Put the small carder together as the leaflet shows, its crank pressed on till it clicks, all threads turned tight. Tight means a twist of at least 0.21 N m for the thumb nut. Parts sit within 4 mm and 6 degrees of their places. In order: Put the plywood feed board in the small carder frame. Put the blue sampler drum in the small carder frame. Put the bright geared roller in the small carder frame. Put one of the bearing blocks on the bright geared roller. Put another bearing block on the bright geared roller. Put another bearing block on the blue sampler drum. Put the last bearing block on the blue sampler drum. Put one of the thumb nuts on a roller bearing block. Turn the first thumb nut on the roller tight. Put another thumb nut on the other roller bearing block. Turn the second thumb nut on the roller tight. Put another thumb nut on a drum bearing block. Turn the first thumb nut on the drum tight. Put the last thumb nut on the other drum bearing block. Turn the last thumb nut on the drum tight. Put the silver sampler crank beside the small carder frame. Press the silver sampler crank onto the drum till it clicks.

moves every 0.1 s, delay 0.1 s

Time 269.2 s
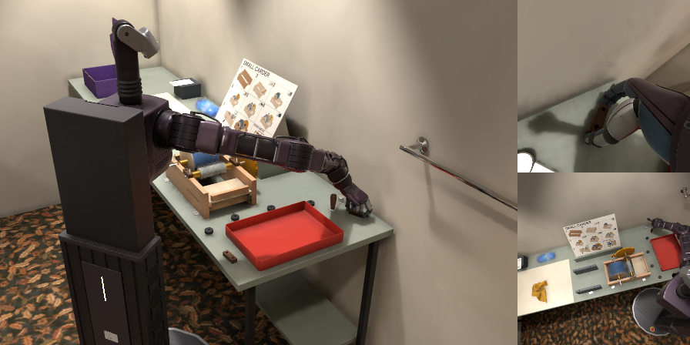C528 R586737633509599515584501445051t513505605i520567605m505568605r492534555l482532550e526664589

Rt500498500i500499500m500498500
Rt500507500i499497500m500497499
Rt501517499i499493499m500494498r500500497l501501498
Rt501525497i499490498m500491497
R498498500i499490498m500490497
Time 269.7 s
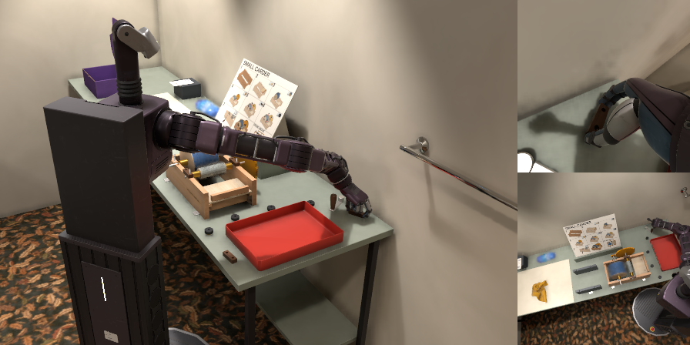C528 R586737633509599515584500445047t513506605i520566605m505566605r492534553l482533548e526664589

R498493500t501524496i499488498m500488497r500500498l500500498
R498485500i499487498r500500498
R497473500500495500500t501523497r500500498l500500498
R493461501500490500500r500500498l500500498
R487452503500485500500
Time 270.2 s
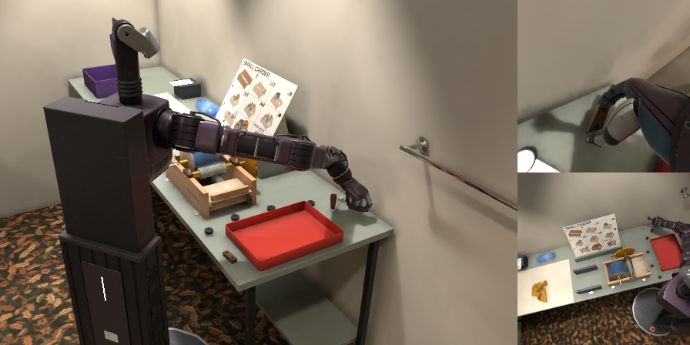C528 R584727633508599515587500451047t512506604i520565605m506566605r492534550l482533545e528658583

R479448506500481500500t502524497i499488498r500500498l500501498
R472450509500478500500
R467454512500477500500
R463459515500476500500r500501499l500501499
R461464516500475501500
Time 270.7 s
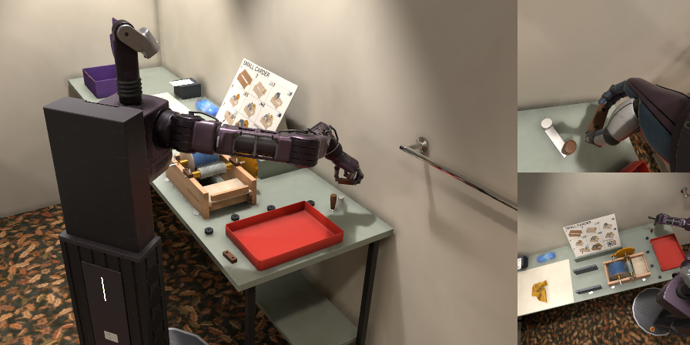C528 R571704638503598517599499484047t513506605i520565605m506565605r492534548l482534543e529649569

R458468518500474501500
R456472519500474501500
R455475520500474500500r499501499
R455478521500474501500
R454481523500474501500
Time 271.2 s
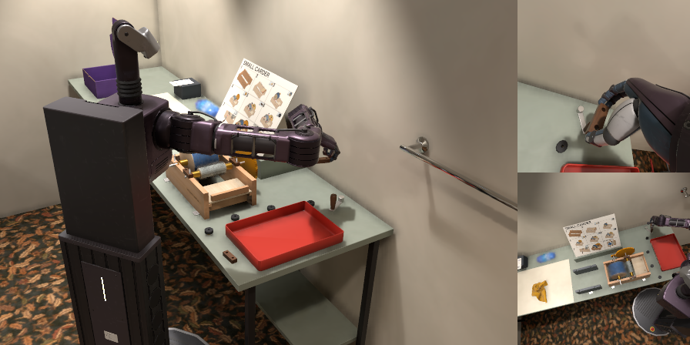C528 R550690646496599516596500528047t513506605i520565605m506565605r491535547l482535543e529645564

R454483524500473501500e502496507
R453486525500473500500e503497510
R453487525500473500500e502498514
R453490525500474501500e502501517
R453492527500474501500e503499521
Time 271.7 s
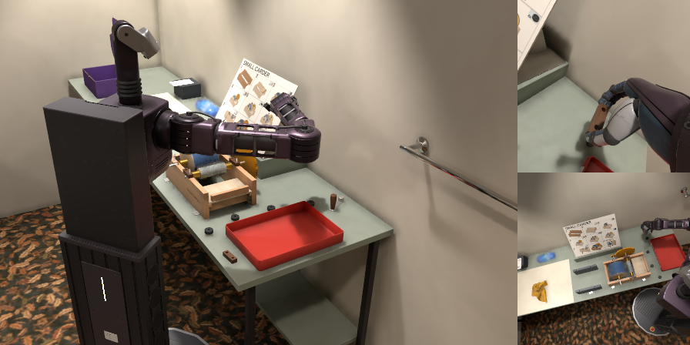C528 R527684658489599513574500567047t513506605i520565605m506565605r491536547l482535543e529644570

R454495527500474501500
R454496528500474500500
R454498528500474500500
R454500529501474501500
R455503529501474501500
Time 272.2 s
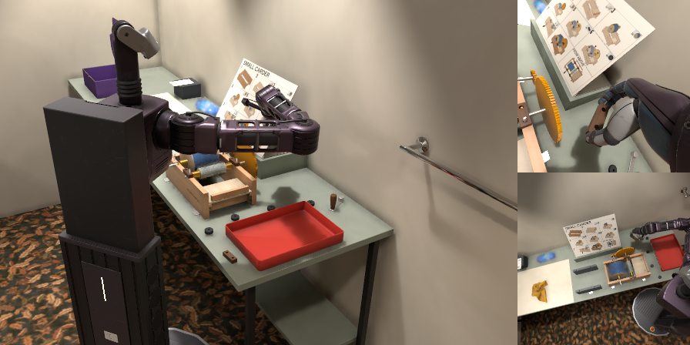C528 R504682672484599506538500593047t513506605i520565605m506565605r491536547l482535543e529645585

R455504529500474500500
R455507530500473500500
R456509530500474500500
R457512530500474501500e487507539
R458514530501474500500e484507540
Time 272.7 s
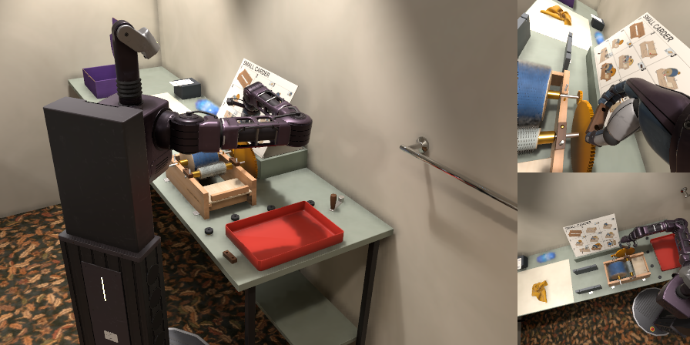C528 R483686686483598498493501600047t513506605i520565605m506565605r491536547l482535543e525649605

R460517531501473500500e481509540
R463520529501474500500
R469524525500477500500
R476526519500481500500
R485523511501488500500
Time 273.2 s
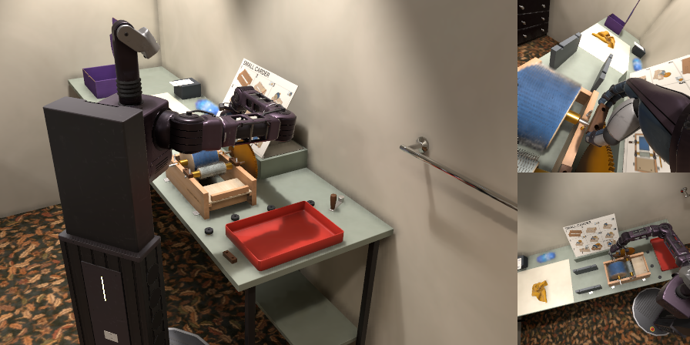C528 R466697699485598491453501588047t513506605i520565605m506565605r491536547l482535543e514655623

R493518504501495500500
R498510500
hold
R499500499
hold
hold
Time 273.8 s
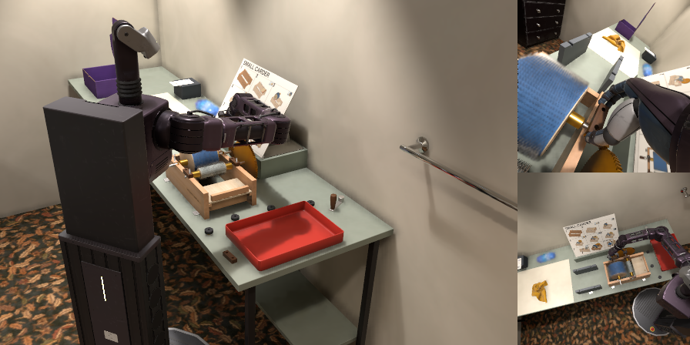C528 R465702701485598491449500586047t513506605i520565605m506565605r491536547l482535543e512658625

hold
R499500500
R499501500500501500500
R499502500
R499503499499501500500
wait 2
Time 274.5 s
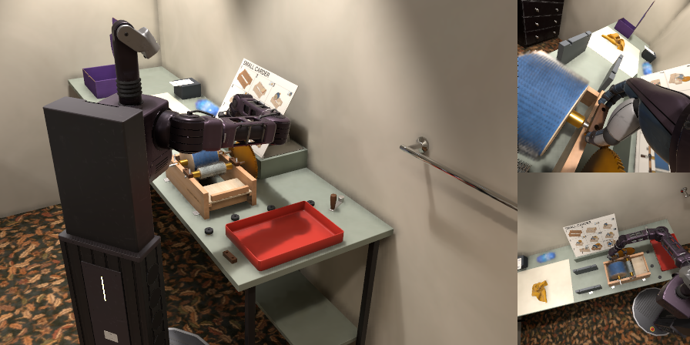C528 R465703701485598490451501587047t513506605i520565605m506565605r491536547l482535543e512658625

R498499500
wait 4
R498499499
hold
Rt503524497m499489498
hold
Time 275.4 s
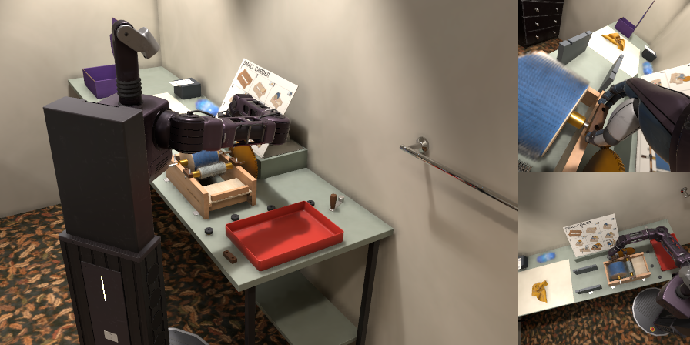C528 R465703701485598490451501587047t513506605i520565605m506565605r491536547l482535543e512658625

hold
R499501500
R499503501
R499503501
R498503501
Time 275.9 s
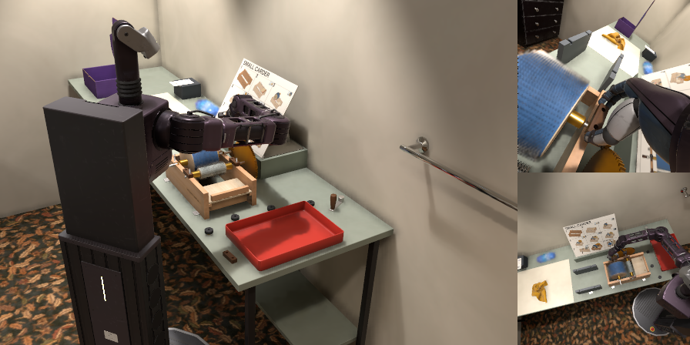C528 R465704701485598490451501587047t514506605i520565605m505565605r491536547l482535543e512659625

R498502500t500524496
R499502499
hold
hold
hold
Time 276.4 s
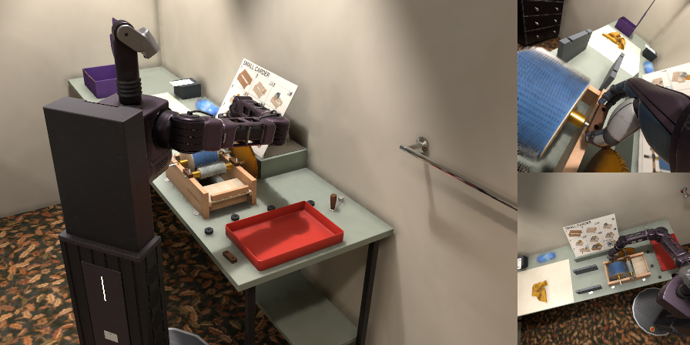C528 R465705701485598490451501587047t513506604i520565605m505565605r491536547l482535543e511659625

R498505500
R498510500
R499514499
R499513499
R499511499
R498508500
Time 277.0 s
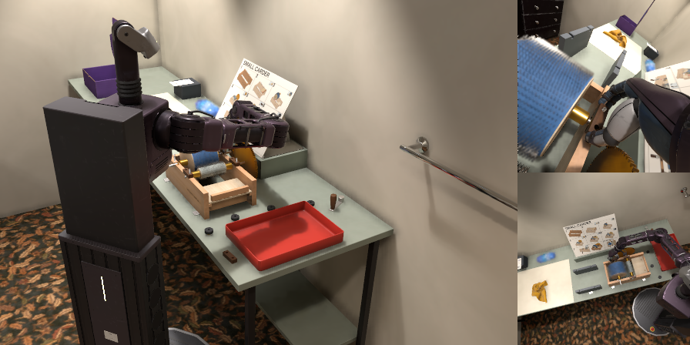C528 R465710701485598490451501587047t513506604i520565605m505565605r491536547l482535543e511662625

hold
hold
hold
R499500499t500512500i500494500m500494499
R499498499t501500500i500499500m500499500
R499495499t500498500i500502500m500502500
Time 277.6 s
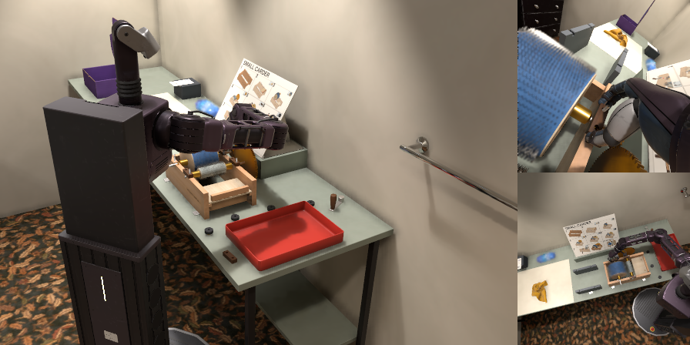C528 R465712701485598491451501587048t513505604i520565606m505565605r491536547l482535543e510663625

R499489499t500496500i500504500m500504500
R500476495501500500500t500492500i500513500m500513500r500500501l500500501e507485497
R502462489501500499500t500494500r500497503l500500503
R506453476501499498500t500499500i500508500m500508500r500499505l500499503
R510452463501498497500t500503500r500499503l501498504
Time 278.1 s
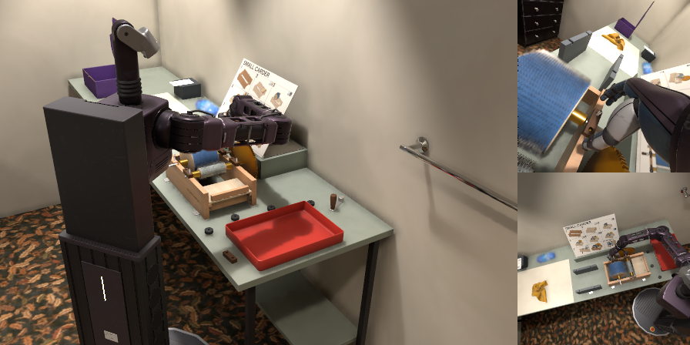C528 R466698697486599492450500587068t513497604i520578606m505578606r491534550l482535545e515655621

R514461452502498497500r500500502l500499503
R515474449502498497500r500501503l500500501
R512491458502498497500i500499500l500500501
R507503473r500500503l500500501
R503507487500499499500
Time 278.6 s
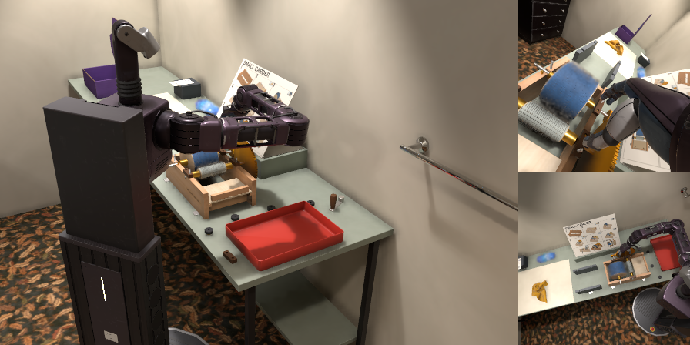C528 R473688677491599496448499585065t513500604i520578606m505578606r491535554l482534548e525650604

Rl500500501
Rl501500501
hold
hold
R499498500
R499494500l500499501e500492500
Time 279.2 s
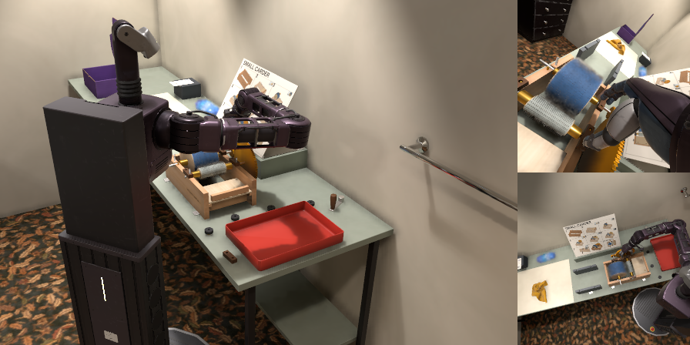C528 R473689676491599495448499585065t513500604i520577606m505578606r491534555l482533549e525650602

R498488500e500485500
R498482500e500479500
R498477499e500477500
R499471500e500475500
R499470500e500474500
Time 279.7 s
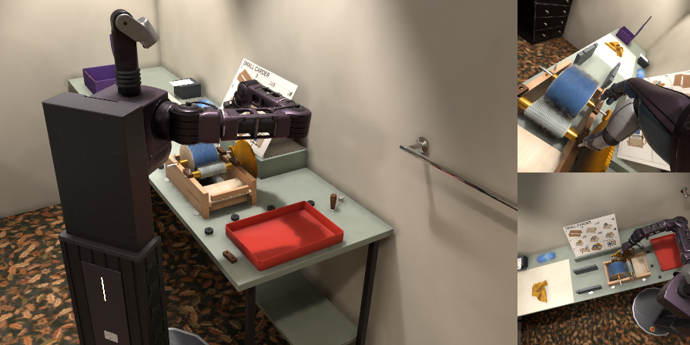C528 R473680676491599495448500585065t513500604i520577606m505578606r491534555l482533550e525640603

R499471500e500474500
R499475499e500476499
R499477499e500477499
R499475500e500475500
R498477500e500476500
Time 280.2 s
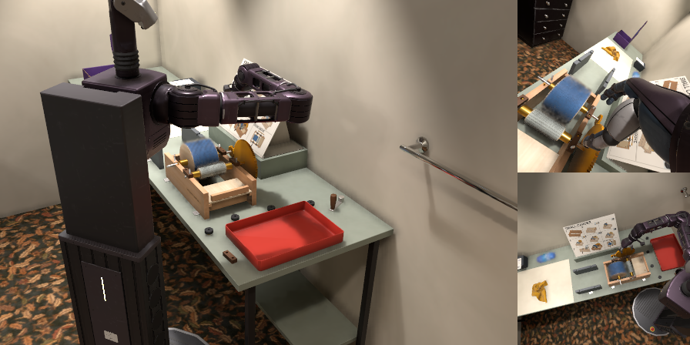C528 R473666676491599495448500585065t513500604i520577606m505578606r491534555l482533550e526628603

R498476500e500476500
R498476499e500477499
R499475499e500476499
R499476500e500476499
R499476500e500476500
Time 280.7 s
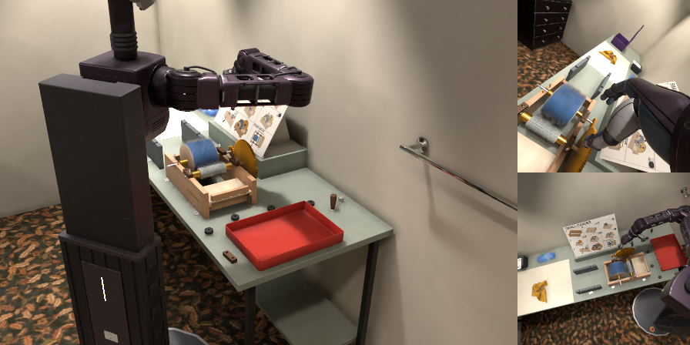C528 R473655676491599495448499585065t513500604i520577606m505578606r491534555l482533550e525616603

R499478500e500478500
R499480499e500480499
R499481499e500480499
R498484500e500481499
R498490500e500488499
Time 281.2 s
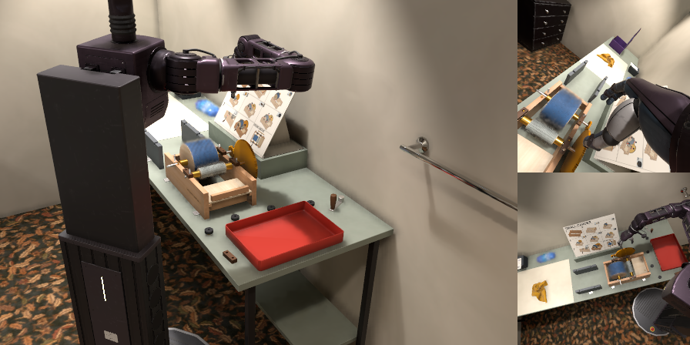C528 R473645676491599495448500585065t513500604i520577606m505578606r491534555l482533550e525606602

hold
hold
hold
hold
hold
B497500500
